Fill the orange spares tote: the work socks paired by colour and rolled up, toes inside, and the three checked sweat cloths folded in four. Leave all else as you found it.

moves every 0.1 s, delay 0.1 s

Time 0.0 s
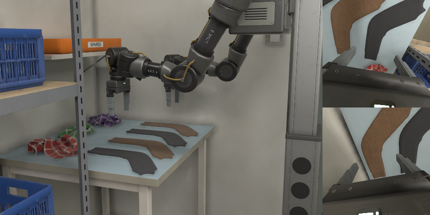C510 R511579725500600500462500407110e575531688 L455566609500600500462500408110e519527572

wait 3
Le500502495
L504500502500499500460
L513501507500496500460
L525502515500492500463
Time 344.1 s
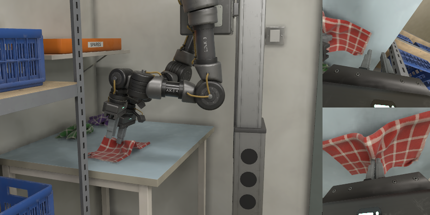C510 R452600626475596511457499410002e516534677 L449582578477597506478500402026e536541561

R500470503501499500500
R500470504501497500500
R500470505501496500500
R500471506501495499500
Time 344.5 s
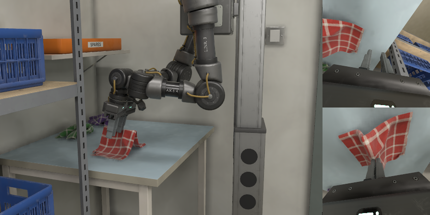C510 R452586627475596511460500408002e516535681 L449582578477597506478500402026e536541561

R500471506502495499500
R500471506502495499500
R500471505502495500500
R500471506502494500500
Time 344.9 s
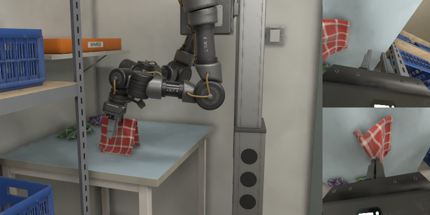C510 R452575629475596511467502406002e516535682 L449582578477597506478500402026e536541561

R499472506502491500500e502500498
R499474506503487500500
R498477506504484501500
R498478506505482501500
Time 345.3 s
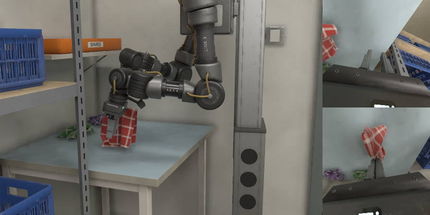C510 R452565632473596511482506402002e516535681 L449582578477597506478500402026e536540560

R498478507505481501500
R498479506505481501500
R498482505504485501500
R498487504503489500500
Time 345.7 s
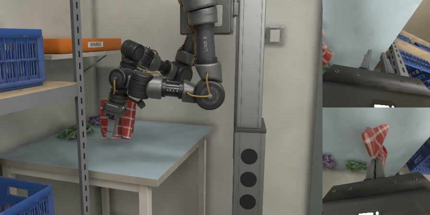C510 R451557634469595509506512401002e517535681 L449582578477597506478500402026e536540560

R499491502502493500500
R499495501501496500500
hold
R500499500
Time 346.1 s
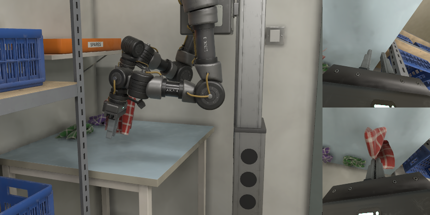C510 R450554635468594509513514402002e517535680 L449582578477597506478500402026e536540560

hold
hold
hold
hold
